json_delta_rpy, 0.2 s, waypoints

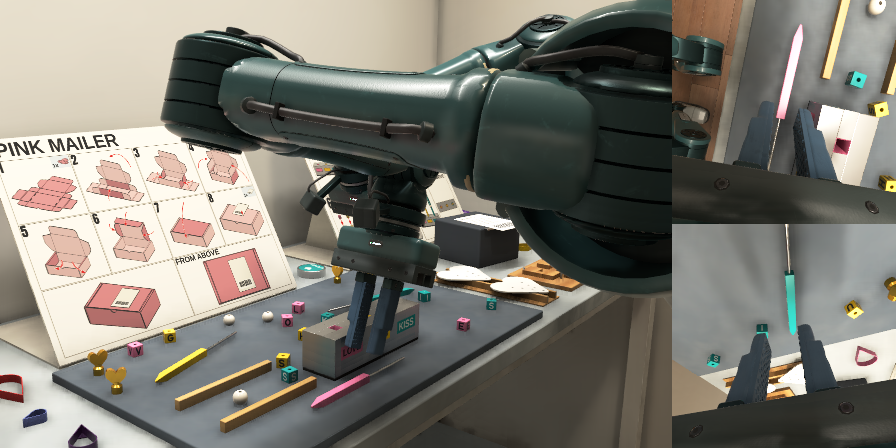R 518 -158 91, -3 -39 -92, 100 -8 0, 25. L 370 74 63, -1 36 -93, 100 2 0, 19. Base. Camera -101 686 370, 63 -75 -22, -76 -65 1

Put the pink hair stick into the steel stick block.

{"right": {"position": {"x": 10.7, "y": 3.7, "z": -22.1}, "rotation": {"roll": -1.8, "pitch": -0.3, "yaw": -6.5}}, "left": {"position": {"x": -0.1, "y": 0.0, "z": 0.5}, "rotation": {"roll": -0.2, "pitch": -0.2, "yaw": 0.9}}, "base": {"forward": -0.6, "left": -0.2, "turn_left": 0.0}}
